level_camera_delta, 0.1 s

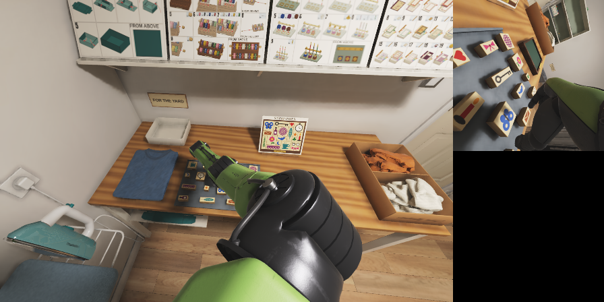R -27 745 420, 1 86 -51, 100 -4 -6, 38, tips 15 11 124, 15 83 125, 6 44 75, -10 40 66. Base. Head -52 49. Camera 829, 0 75 66, 100 0 0

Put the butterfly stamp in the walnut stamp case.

R501503501502500500501t500500500i500500500m500500500r500500500 B500500500 E501500
